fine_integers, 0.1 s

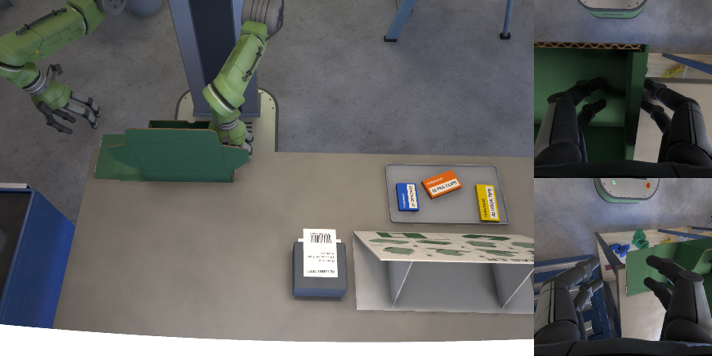R 411 -303 893, 4 34 -94, -1 94 34, 65, tips 19 -40 146, 18 41 146, -18 40 147, -18 -40 147. L 465 90 837, 1 -3 -100, 0 100 -3, 53, tips 18 35 146, 18 -34 146, -18 -34 146, -18 35 146. Base. Camera 1077 210 1898, -45 -1 -89, -2 100 0
41092,-30323,89310,3,30567,5361,6498,1859,-4040,14617,1842,4058,14646,-1842,4022,14651,-1842,-4037,14665,46509,9042,83652,-8,31351,-394,5275,1802,3479,14644,1842,-3396,14623,-1842,-3371,14639,-1842,3531,14632,0,0,0

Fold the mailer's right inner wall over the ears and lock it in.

41276,-31192,87517,12,30463,5894,6538,1859,-4042,14612,1842,4050,14662,-1842,4059,14654,-1842,-4047,14657,46270,9181,82393,-54,31422,110,6211,1802,3501,14647,1842,-4261,14905,-1842,-4350,14829,-1842,3554,14637,-7,-13,-2
